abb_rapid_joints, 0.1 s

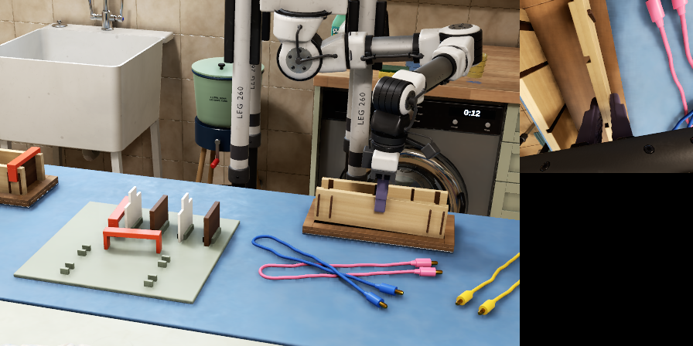R joints -88 98 91 121 82 85 -115, 608 184 79, -1 -3 -100, 99 -14 0, 12. Torso joints 660. Base. Camera 1984 64 721, -92 -8 -39, -10 99 2
MoveAbsJ [-87.9,97.7,90.9,121.1,82.5,84.8,-115.0], vmax, fine, tool0;
g_MoveTo 11.7;
Set_torso [660.4];
Set_base [0.0,0.0,0.0];

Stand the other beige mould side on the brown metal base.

MoveAbsJ [-88.2,97.4,91.3,121.0,83.1,84.4,-114.7], vmax, fine, tool0;
g_MoveTo 0.0;
Set_base [-0.1,0.2,0.0];
